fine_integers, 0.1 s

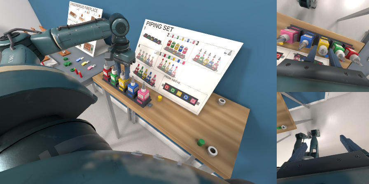R 287 -326 242, 0 0 -100, 0 -100 0, 110. L 375 404 96, -2 1 -100, -10 99 1, 39. Base. Camera 89 54 436, 52 47 -72, 67 -75 0
28720,-32624,24202,31413,13,66,11000,37525,40363,9606,1561,-31199,-169,3902,0,0,0

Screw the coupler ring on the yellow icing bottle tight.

28737,-32631,24191,31413,14,66,11000,37521,40368,9605,9410,-29831,-167,3962,2,16,2
